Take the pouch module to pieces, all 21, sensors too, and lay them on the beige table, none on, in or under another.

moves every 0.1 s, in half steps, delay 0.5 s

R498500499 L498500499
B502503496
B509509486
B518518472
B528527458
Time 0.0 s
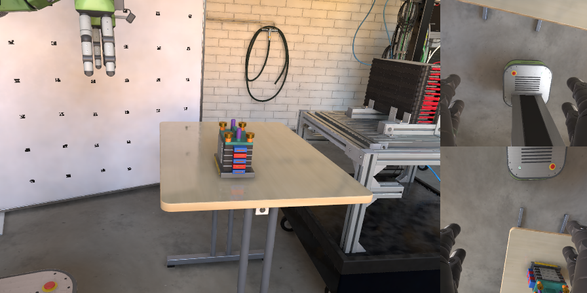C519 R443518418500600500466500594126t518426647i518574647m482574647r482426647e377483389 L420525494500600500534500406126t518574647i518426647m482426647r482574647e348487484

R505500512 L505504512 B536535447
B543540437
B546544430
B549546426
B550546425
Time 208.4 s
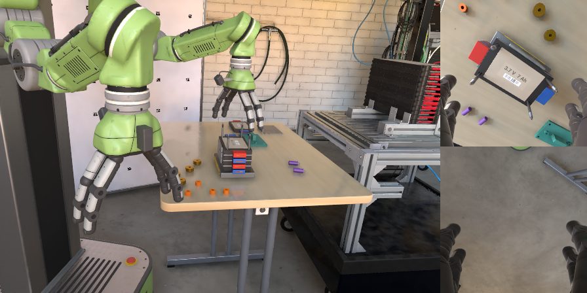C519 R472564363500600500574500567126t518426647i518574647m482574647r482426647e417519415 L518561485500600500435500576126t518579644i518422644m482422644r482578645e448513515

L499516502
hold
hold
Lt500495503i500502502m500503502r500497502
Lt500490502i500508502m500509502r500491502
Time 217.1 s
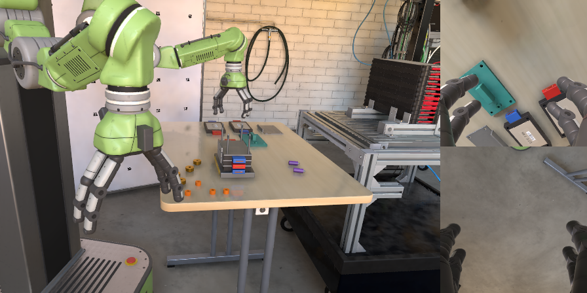C519 R472564363500600500574500567126t518426647i518574647m482574647r482426647e417518415 L518569546505600499409505542093t519559647i518451646m482451647r482552646e441521534

L456498369497468497500t500489500i500512500m500512500r500488500
L453502382497474497500t500488500i500510500m500507500r500489500
L454504399497480497500t500488500i500505500m500505500r500495500
L466504432498488499500t500488500i500503500m500504500r500495500
L482500469t500488500
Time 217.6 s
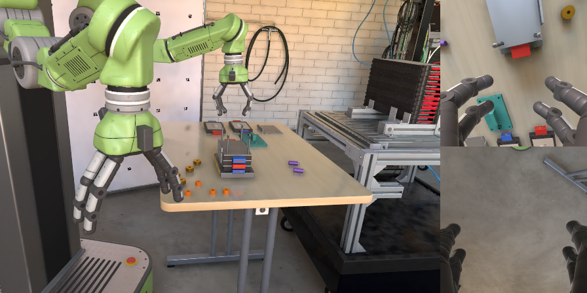C519 R472564363500600500574500567126t518426647i518574647m482574647r482426647e417518415 L517560512510600500401510509060t519544647i518469646m482468647r482533646e437516526

Lt500496499i500508498m500508498r500492498
L499500502t500498500i500501500m500501500r500499500
Lt500497499i500502499m500503499r500498499
L499512502t500490498i500509497m500510497r500491497
L499536502500498500500t500497500i500498501m500498500r500502501
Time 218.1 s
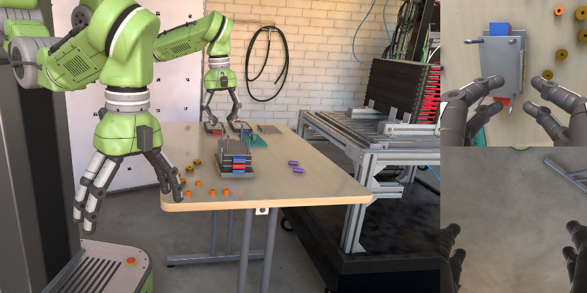C519 R472564363500600500574500567126t518426647i518574647m482574647r482426647e417518415 L507561485512599502402512488030t519527647i518481646m482480647r482520646e433514520

L499558502m500496501
L499574502
L499570502
L499550502
L499526502i500499500
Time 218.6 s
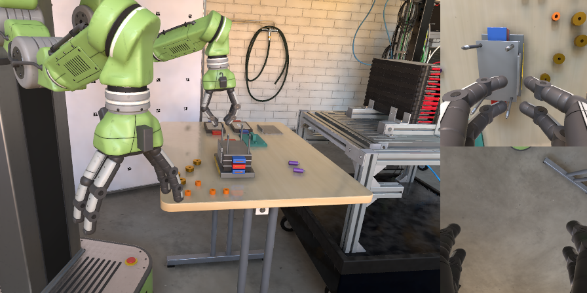C519 R472564363500600500574500567126t518426647i518574647m482574647r482426647e417518415 L507561484512599501402512487016t519518646i518486645m482486645r482514645e433514520

hold
hold
hold
Lt500496500i500505500m500504500r500495500
L499500502
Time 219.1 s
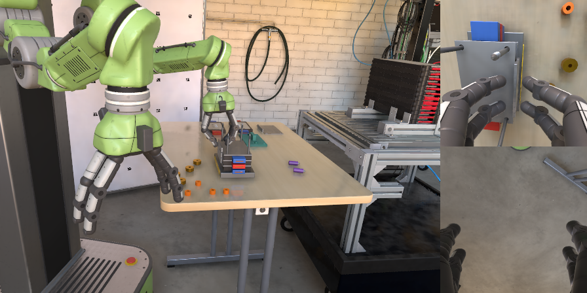C519 R472564363500600500574500567126t518426647i518574647m482574647r482426647e417518415 L507577484511599502402512487019t519517646i518483647m482482646r482518647e432520520

Lt500496500i500505500m500505500r500495500
Lt500496500i500505500m500505500r500495500
Lt500496500i500505500m500505500r500495500
Lt500496500i500505500m500505500r500495500
Lt500496500i500506500m500505500r500494500
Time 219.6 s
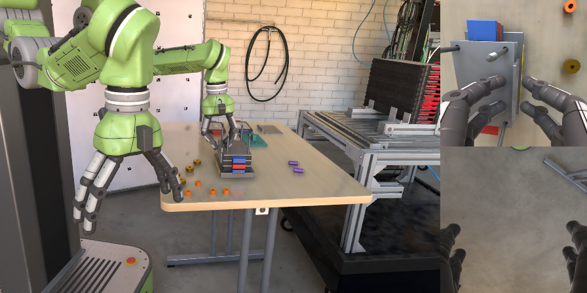C519 R472564363500600500574500567126t518426647i518574647m482574647r482426647e417518415 L507578484512599502402512487016t519516646i518484647m482484646r482516647e432521521

Lt500496500i500506500m500505500r500499500
Lt500499500i500503500m500501500r500498499
Lt500491495i500514493m500513493r500484492
Lt500482490i500525485m500525485r500472484
Lt500476485i500533477m500533478r500464476
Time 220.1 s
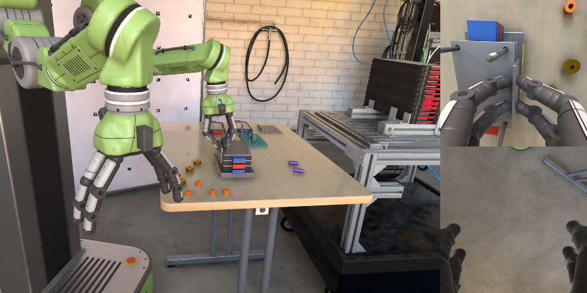C519 R472564363500600500574500567126t518426647i518574647m482574647r482426647e417518415 L507578484512599502402512487003t519510646i518490647m482491647r482510647e432521521

Lt500477486i500532478m500532479r500466477
Lt500478487r500466478
hold
hold
hold
L497492500
